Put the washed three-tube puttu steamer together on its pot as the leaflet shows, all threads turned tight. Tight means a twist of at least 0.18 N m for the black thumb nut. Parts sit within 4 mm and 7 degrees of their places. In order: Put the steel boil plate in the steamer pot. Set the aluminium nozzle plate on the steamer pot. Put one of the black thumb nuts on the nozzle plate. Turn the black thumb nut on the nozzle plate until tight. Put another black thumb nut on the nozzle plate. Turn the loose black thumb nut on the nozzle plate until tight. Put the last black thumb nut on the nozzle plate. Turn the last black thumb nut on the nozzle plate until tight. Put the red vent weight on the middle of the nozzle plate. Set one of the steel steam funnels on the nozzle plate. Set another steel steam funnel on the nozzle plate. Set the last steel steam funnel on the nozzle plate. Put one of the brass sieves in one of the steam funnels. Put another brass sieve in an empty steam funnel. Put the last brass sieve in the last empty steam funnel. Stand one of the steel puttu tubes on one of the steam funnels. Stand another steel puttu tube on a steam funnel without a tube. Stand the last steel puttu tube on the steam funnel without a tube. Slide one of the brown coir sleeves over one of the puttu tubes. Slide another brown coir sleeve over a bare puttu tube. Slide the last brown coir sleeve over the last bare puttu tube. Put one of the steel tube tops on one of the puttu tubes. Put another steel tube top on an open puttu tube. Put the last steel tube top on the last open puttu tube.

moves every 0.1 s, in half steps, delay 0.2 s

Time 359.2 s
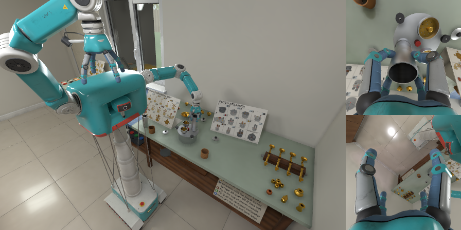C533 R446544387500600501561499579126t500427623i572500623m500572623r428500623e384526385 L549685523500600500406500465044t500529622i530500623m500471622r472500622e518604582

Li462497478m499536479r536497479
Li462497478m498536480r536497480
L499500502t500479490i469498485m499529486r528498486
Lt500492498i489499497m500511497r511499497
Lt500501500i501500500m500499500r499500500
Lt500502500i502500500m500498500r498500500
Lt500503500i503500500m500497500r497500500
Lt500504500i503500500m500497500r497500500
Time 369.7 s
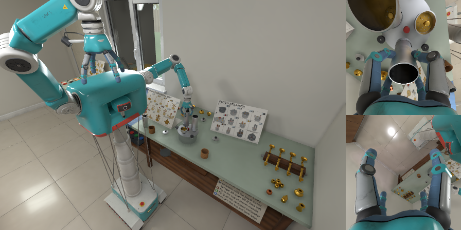C533 R446544387500600501561499579126t500427623i572500623m500572623r428500623e384526385 L533683540500600500466500406044t500530622i529500623m500472622r472500622e507587593

L499508502e505504496
hold
L497500501
hold
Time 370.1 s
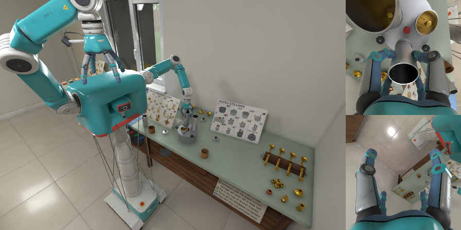C533 R446544387500600501561499579126t500427623i572500623m500572623r428500623e384526385 L534686540500600500466500406044t500530622i529500623m500472622r472500622e508589592

hold
L500500500t500486495i479501492m500520492r520501492
Lt500499500i499500500m500501500r501500500
Lt500501500i501500500m500499500r499500500
Lt500502500i502500500m500498500r498500500
Lt500503500i503500500m500497500r497500500
Lt500508500i508500500m500490500r491500500
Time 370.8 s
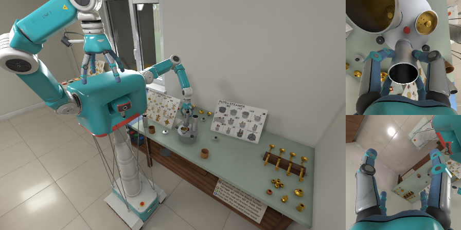C533 R446544387500600501561499579126t500427623i572500623m500572623r428500623e384526385 L533686540500600500466500406049t500532623i532500623m500470623r470500623e508589592

Lt500512500i513500500m500485500r487500500
Lt500509500i510500500m500488500
Lm500493500
Lt500502500
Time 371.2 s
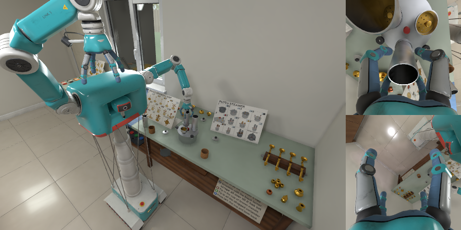C533 R446544387500600501561499579126t500427623i572500623m500572623r428500623e384526385 L533686540500600500466500406069t500542623i541500623m500460623r460500623e508589592

hold
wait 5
L499488502
L499474502
L500456500
